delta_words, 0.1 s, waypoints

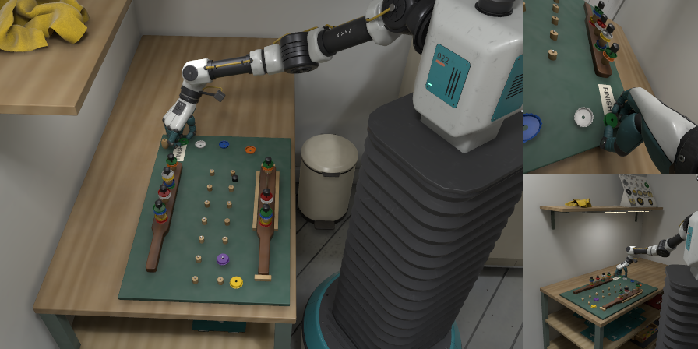R -238 1040 1166, 0 100 -1, -63 -1 -77, 15, tips 17 25 106, 17 67 107, 6 44 72, -10 41 64, -21 39 59. Base. Camera 1048, 0 71 70, 100 0 0

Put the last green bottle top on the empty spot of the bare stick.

R right 5 up 6 near 2 tipaway 1 ccw 1 close 15t500504499i500496499m500500497r500500497l501500497 B500500500
